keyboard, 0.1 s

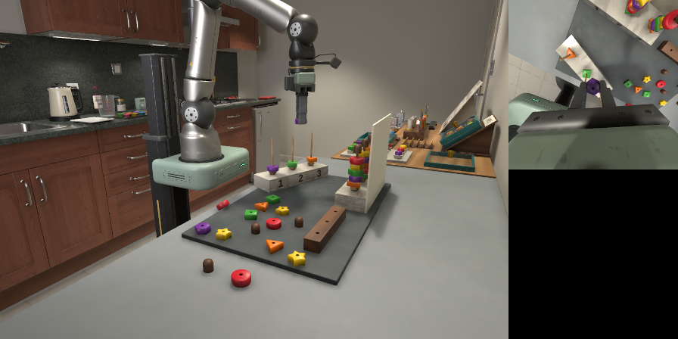R 127 116 883, 0 100 0, 5 0 -100, 24. Base. Camera 314, 0 28 96, 100 2 0

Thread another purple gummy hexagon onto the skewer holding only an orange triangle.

> d11 r7 w18 q1 x2
